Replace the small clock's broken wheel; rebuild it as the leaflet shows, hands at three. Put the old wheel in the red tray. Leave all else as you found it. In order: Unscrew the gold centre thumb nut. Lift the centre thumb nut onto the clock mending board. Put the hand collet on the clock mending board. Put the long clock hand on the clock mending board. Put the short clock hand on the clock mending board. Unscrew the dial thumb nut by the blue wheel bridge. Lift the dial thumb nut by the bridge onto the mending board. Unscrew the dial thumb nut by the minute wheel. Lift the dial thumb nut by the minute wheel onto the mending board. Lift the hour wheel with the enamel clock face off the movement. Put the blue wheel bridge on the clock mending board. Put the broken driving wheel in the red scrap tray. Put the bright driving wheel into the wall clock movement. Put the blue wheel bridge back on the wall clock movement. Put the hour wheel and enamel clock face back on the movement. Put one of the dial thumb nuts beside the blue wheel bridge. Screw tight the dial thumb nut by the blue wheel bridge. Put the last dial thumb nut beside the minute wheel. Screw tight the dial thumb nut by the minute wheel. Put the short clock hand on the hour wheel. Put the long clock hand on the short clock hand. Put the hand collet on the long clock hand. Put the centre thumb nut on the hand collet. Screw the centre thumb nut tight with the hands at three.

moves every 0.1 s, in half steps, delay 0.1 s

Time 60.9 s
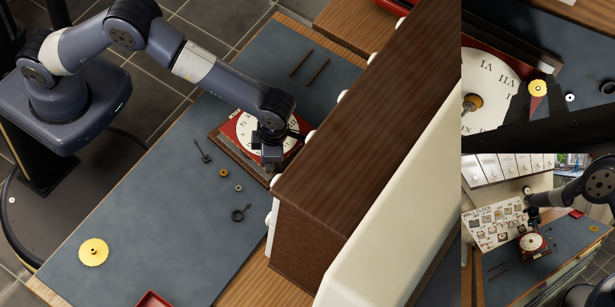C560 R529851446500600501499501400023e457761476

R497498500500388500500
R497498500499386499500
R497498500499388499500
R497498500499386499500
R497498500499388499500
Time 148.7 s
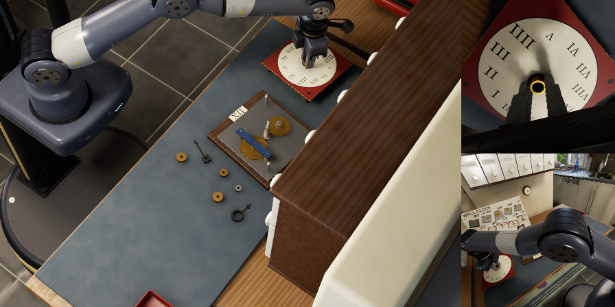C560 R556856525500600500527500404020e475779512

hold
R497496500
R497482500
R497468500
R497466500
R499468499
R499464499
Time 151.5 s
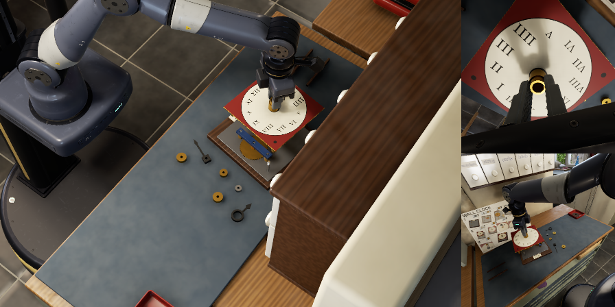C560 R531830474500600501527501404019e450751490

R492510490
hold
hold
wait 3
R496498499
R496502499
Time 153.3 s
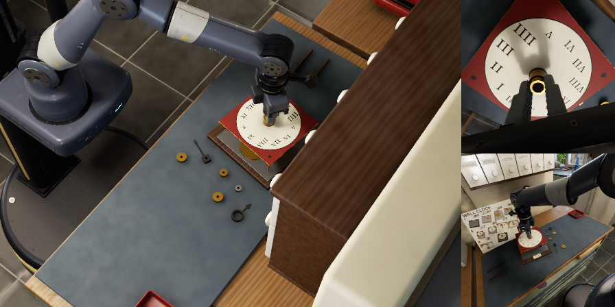C560 R529838470500600500527500404019e451752488

R499506499
R496506499
R496504499
hold
R497496500
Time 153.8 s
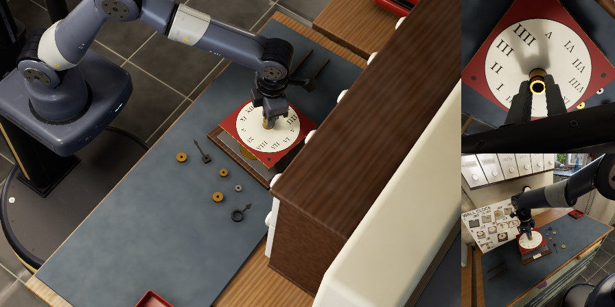C560 R529841470500600500527500404019e452753488

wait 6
R499498499
hold
R497498500
hold
R497498500
R497500500
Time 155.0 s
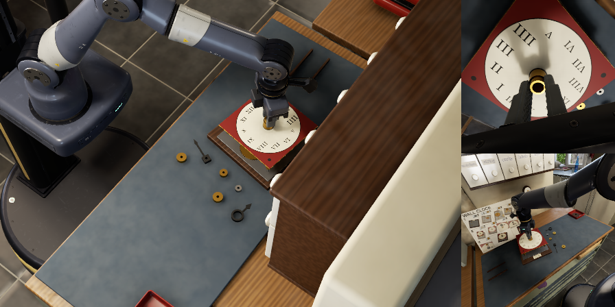C560 R529841470500600500527500404019e452753488

R497496500
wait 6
R497494500
R496492502
hold
hold
hold
R499496499
R497498497
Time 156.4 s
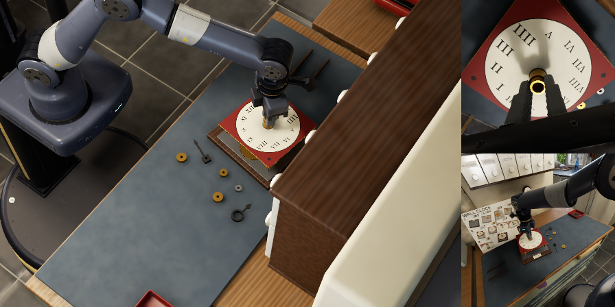C560 R529841471500600500527500404019e452753488

R496498499
R497498500
hold
R497498500
hold
hold
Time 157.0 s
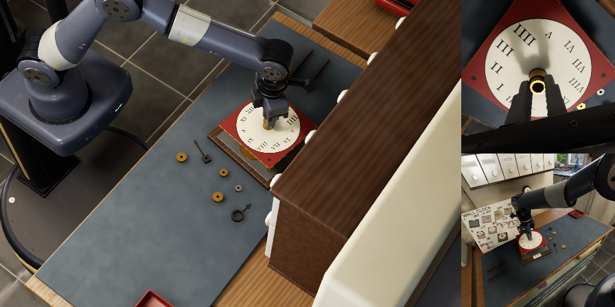C560 R529842470500600500527500404019e452753488

hold
R497498500
R497502500
R496506499
R496508499
R497508500
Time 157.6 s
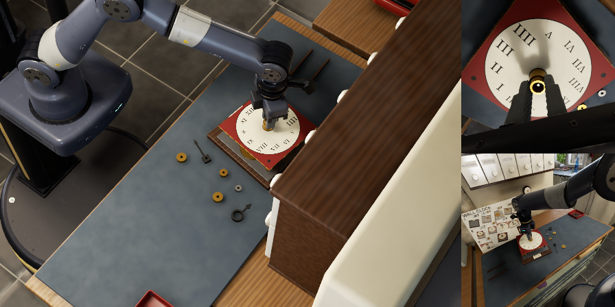C560 R529843470500600500527500404019e452753488

R497506500
R497506500
R497506500
R497508500
R497508500
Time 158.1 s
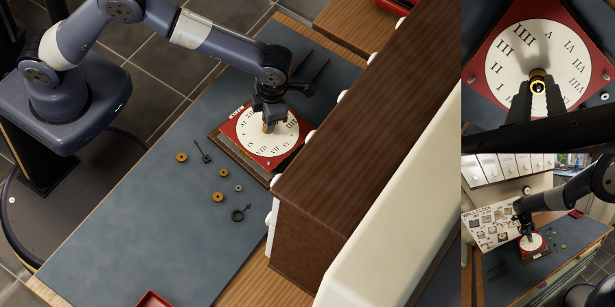C560 R529846470500600500527500404019e453754488

R496508499
hold
R499502499
hold
hold
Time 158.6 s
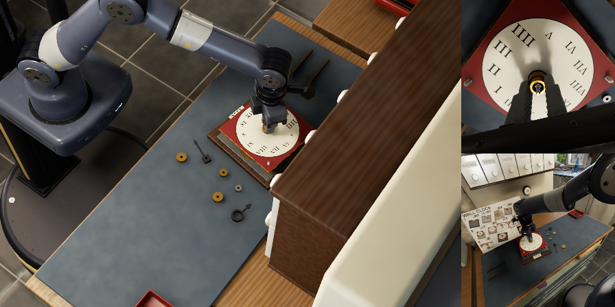C560 R529848470500600500527500404019e454755488

R497498500
R496498502
R496498499
hold
R497500500
hold
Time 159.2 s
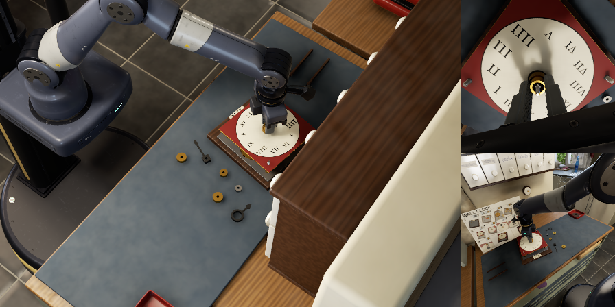C560 R529849470500600500527500404019e454755487

R497500500
R499500499
R497504500
R497508500
R497508500
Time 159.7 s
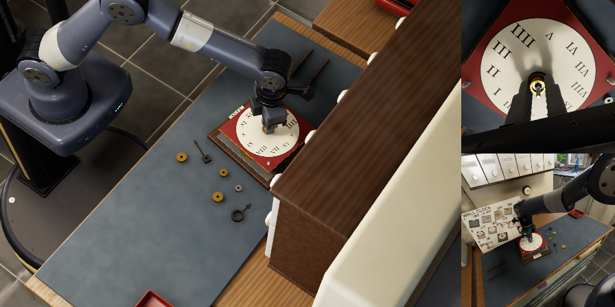C560 R529850470500600500527500404019e454755487

hold
R497500500
hold
hold
hold
R499498499500500500515
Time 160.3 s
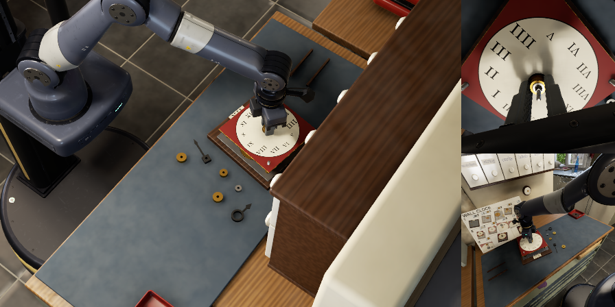C560 R529851471500600500527500404019e455756487

hold
hold
hold
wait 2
R497476500
R497454500500500500503
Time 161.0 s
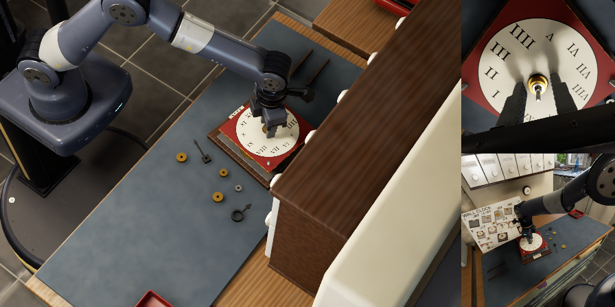C560 R529851470500600500527500404034e455756487

R497442500
R494444495500498500500
R474456469500486500500
R453470441500476500500
R440486423500472500500
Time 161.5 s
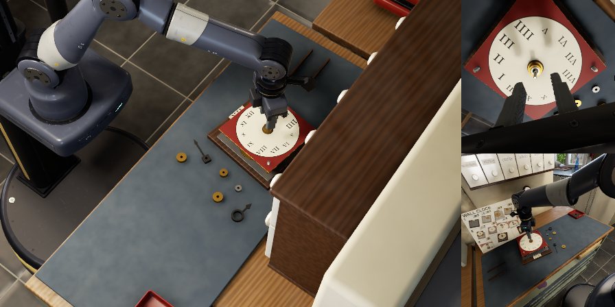C560 R527838468500600500531500405037e450752487

R434496415500470500500
R432504411500470500500
R432512411500470500500
R435526417500470500500
R440544423500470500500
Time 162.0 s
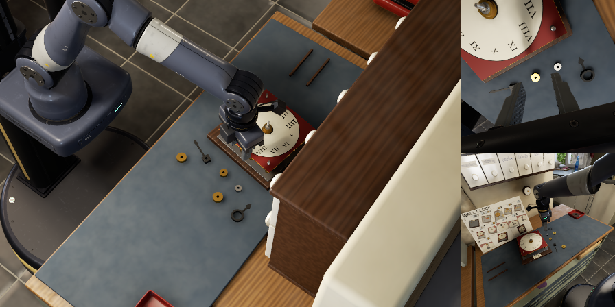C560 R510838445500600501556501417037e440747479

R453566438499470501500
R467580456497470500500
R479574475497468500500
R490552491499472499500
R496526499500484500500
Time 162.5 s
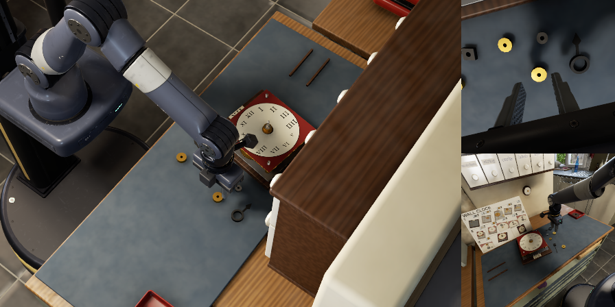C560 R499856430500600501578501437037e441751470

R497508500500494500500
hold
hold
hold
hold
R500510500
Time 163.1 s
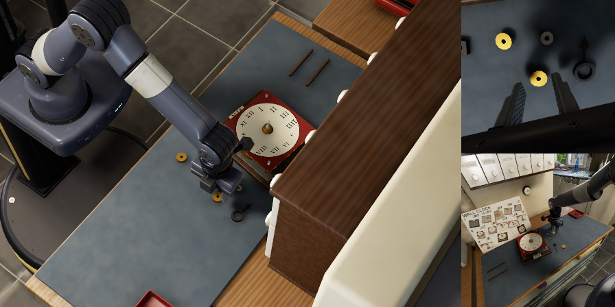C560 R499859430500600501582500443037e442752469

R500522500
R499526501
R499522501
R499514501
hold
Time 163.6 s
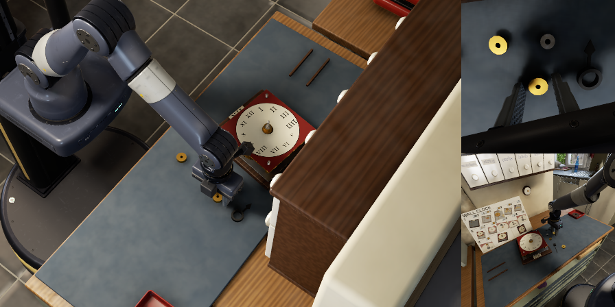C560 R499865430500600501582500443037e444754468

hold
R499498499500500500480
hold
hold
hold
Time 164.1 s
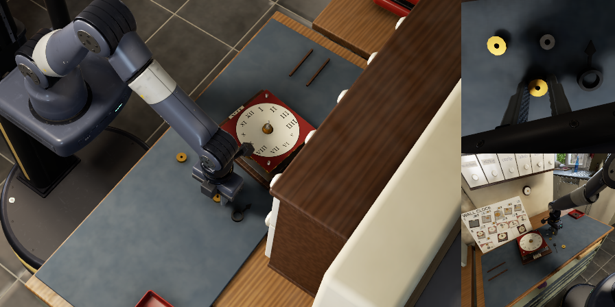C560 R499865430500600501582501443026e445755467

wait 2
R497494500500500500493
R497476500500500500504
R499462501
R499472501
hold
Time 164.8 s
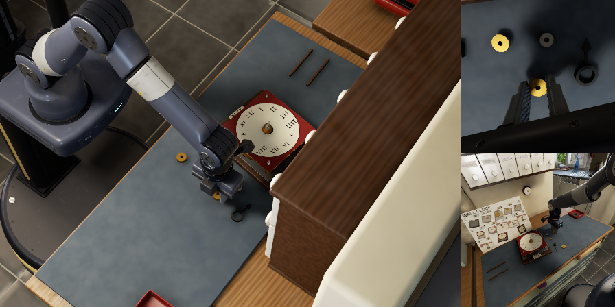C560 R499861430500600501582500443023e443753469

hold
R497498500
hold
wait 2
R503474503500464500500
R510448507500426500500
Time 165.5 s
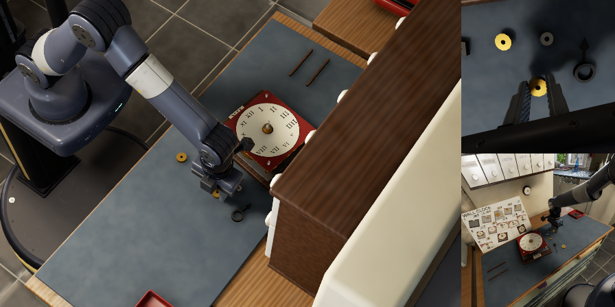C560 R499860430500600501582501443023e443752469

R531434517499414499500
R554436530500412500500
R573452542500412500500
R583476546500414500500
R586492548501412499500
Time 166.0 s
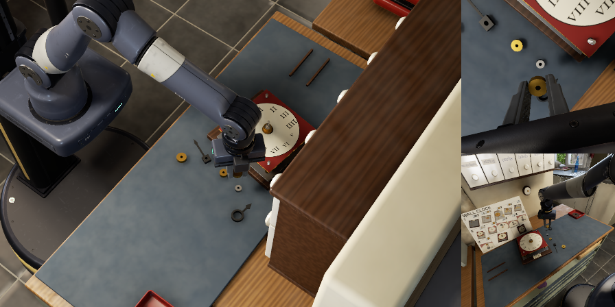C560 R513845437500600500597500525023e444751474

R581502544501414499500
R557512533501426499500
R532518518499440499500
R513514509500464497500
hold
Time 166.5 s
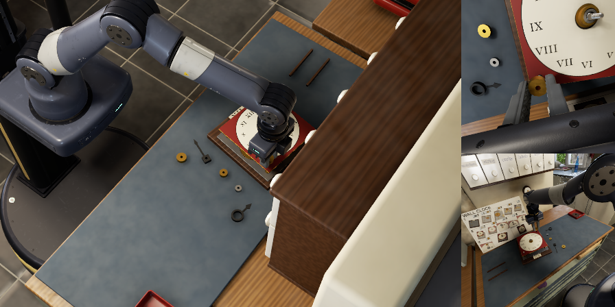C560 R529847446499600500562500579023e456759476

hold
hold
hold
R497500497
R497502497
R496504499
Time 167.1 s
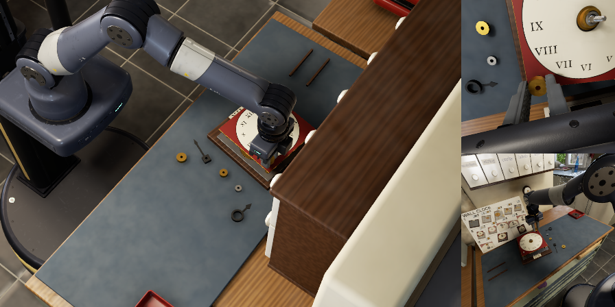C560 R529847446500600501558499581023e456760476

R497504500
R497504500
R497506500
R497506500
R497506500
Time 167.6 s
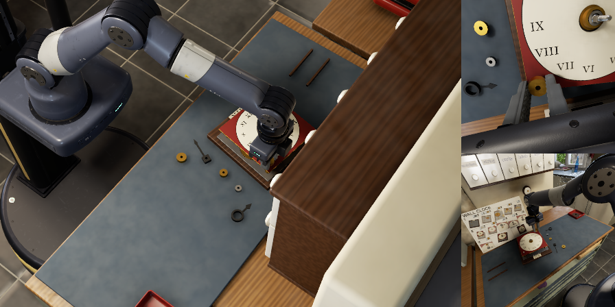C560 R529849446500600501558499581023e456760476

R497504500
R497504500
hold
hold
R497498500500550500500
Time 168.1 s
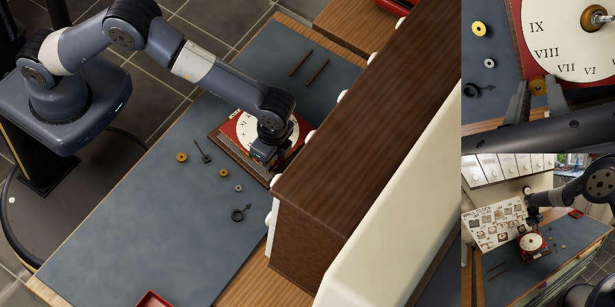C560 R529851446500600501558499581023e457760476

R497498500500600500500
R497498500500616500500
R497498500501616501500
R497498500501618501500
R497498500500620500500
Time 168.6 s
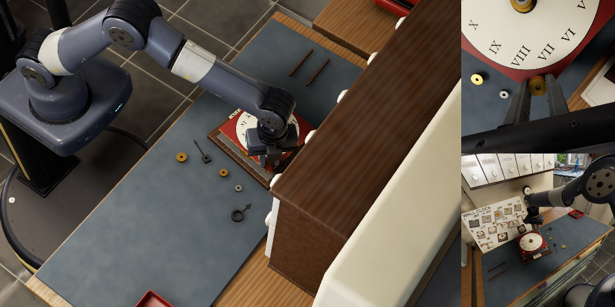C560 R529851446500600501600500503023e457760476

R497498500500620500500
R496498502501620501500
R496498502501618501500
R496498502501618501500
R496498502501616501500
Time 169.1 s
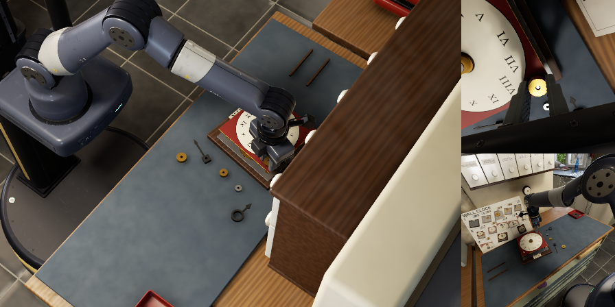C560 R529851446500600500546500411023e457760476

R497498500501620501500
R497498500501620501500
R497498500501618499500
R497498500501618499500
R497498500501618499500
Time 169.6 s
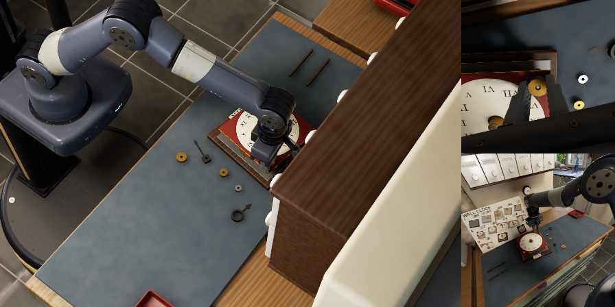C560 R529851446500600500440500420023e457760476

R499498501500620500500
R499498501501618501500
R497498500501616499500
R497498500501618499500
R497498500500618500500
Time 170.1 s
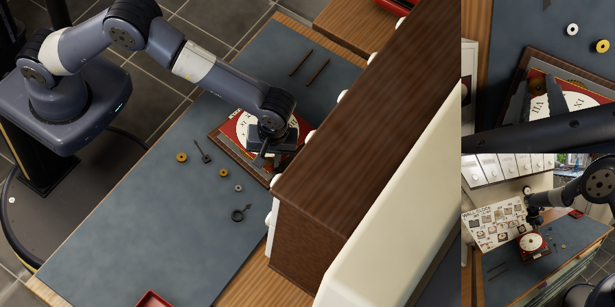C560 R529851446500600501402500519023e457761476

R497498500500618500500
R497498500500620500500
R497498500500620500500
R497498500500618500500
R497498500500610500500
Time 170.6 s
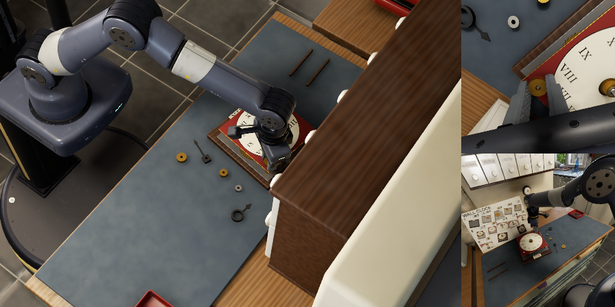C560 R529851446500600501464499593023e457761476

R497498500500568500500
R497498500500524500500
hold
hold
R497498500500500500510
R497498500500500500509
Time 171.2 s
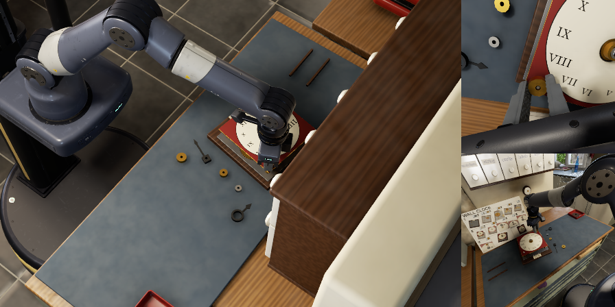C560 R529851446500600500516500599023e457761476

hold
hold
R497498500500492500500
R497498500500452500500
R497498500500410500500
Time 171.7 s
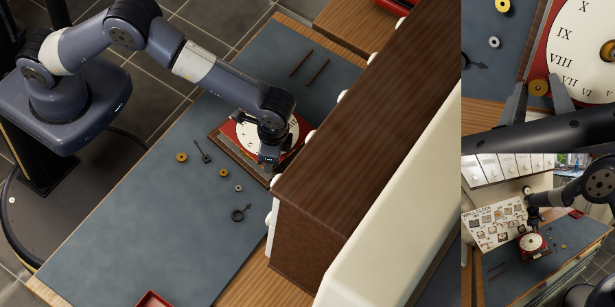C560 R529851446500600500514500599032e457761476

R497500500500392500500
R497500500500386500500
R497498500500386500500
R497498500501388499500
R497498500501388499500
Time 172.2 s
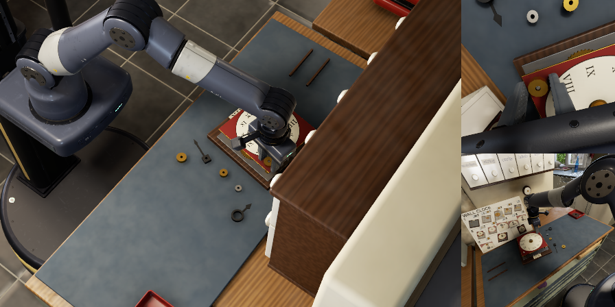C560 R529851446499600500426499568032e457761476

R499498499500386500500
R499498499499388499500
R497498500499386499500
R496498502500386500500
R497498500500386500500
